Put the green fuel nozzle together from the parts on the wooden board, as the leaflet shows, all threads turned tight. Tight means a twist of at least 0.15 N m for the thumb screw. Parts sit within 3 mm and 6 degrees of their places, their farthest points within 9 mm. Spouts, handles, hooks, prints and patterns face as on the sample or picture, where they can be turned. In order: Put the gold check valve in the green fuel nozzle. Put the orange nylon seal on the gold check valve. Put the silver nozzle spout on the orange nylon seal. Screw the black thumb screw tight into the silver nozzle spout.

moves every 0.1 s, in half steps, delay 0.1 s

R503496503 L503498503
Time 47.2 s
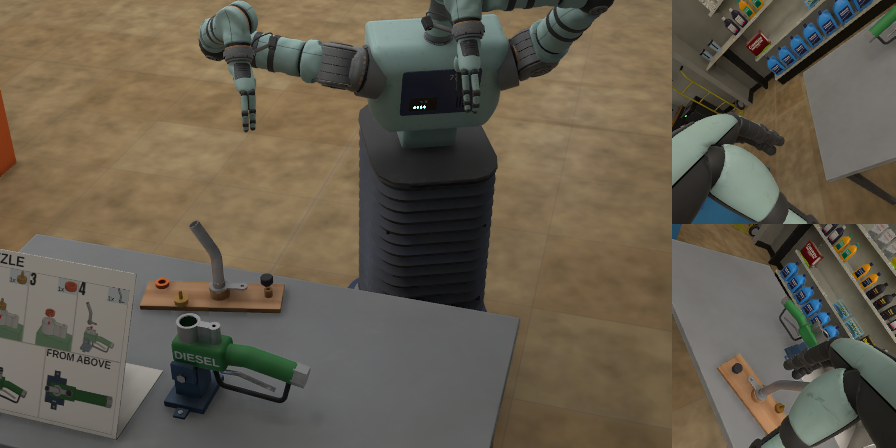C533 R452732716500600500512500401081t513490603i518589604m503590605e427723800 L564712694500600500488500599081t513510603i518411604m503410605e634672738

B503499500
B512495500
B525490500
B536486500
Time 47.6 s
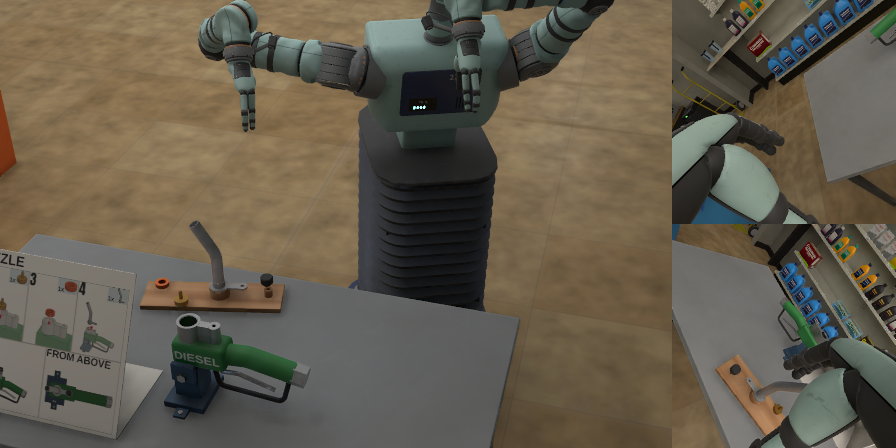C533 R451732713500600500512500401081t513490603i518589604m503590605e426723794 L563711690500600499488501599081t513510603i518411604m503410605e633672732

B545483500
L499500490 B552480500
B557478500
B558477500
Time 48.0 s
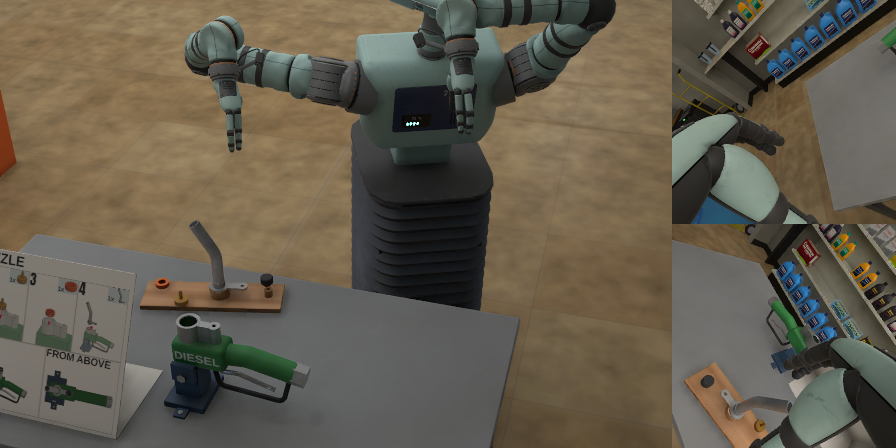C533 R445733688500600500512500401081t513490603i518589604m503590605e420723771 L557712665500600500488500599081t513510603i518411604m503410605e627672709

B556478500
B552480500
B546482499
R504494507 B537485499
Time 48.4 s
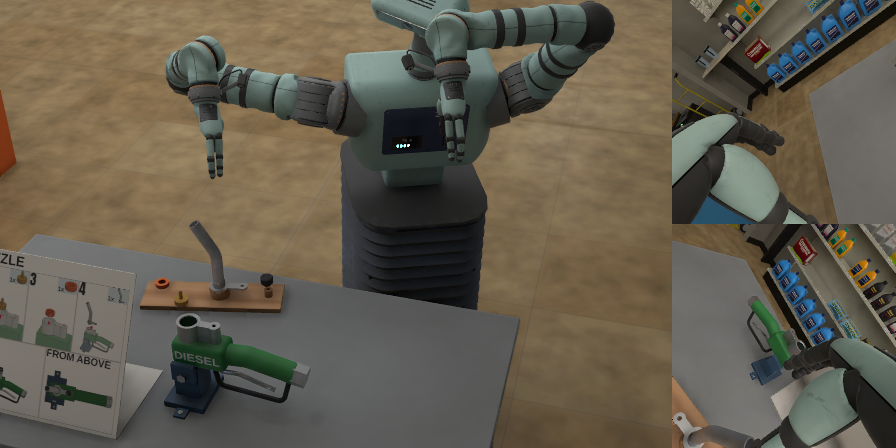C533 R439733666500600501512500401081t513490603i518589604m503590605e415723753 L551712643500600500488500599081t513510603i518411604m503410605e622672690

B526490500
B514495500
hold
hold
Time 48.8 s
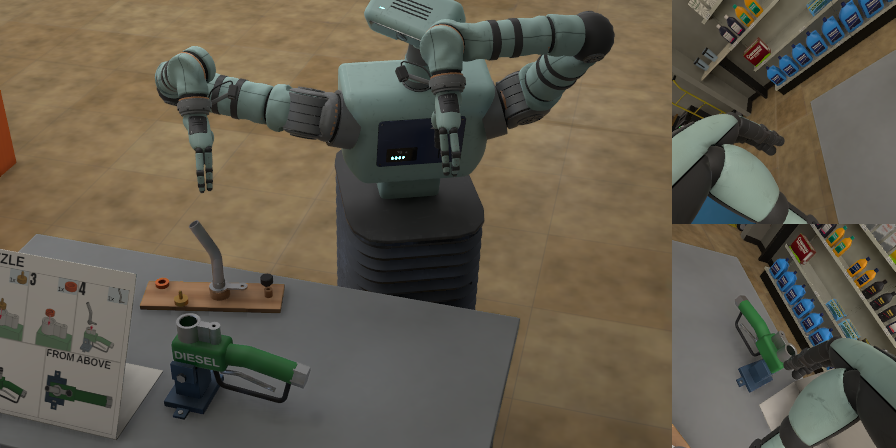C533 R437733656500600500512500401081t513490603i518589604m503590605e412723741 L549712633500600500488500599081t513510603i518411604m503410605e619672678

hold
hold
hold
hold
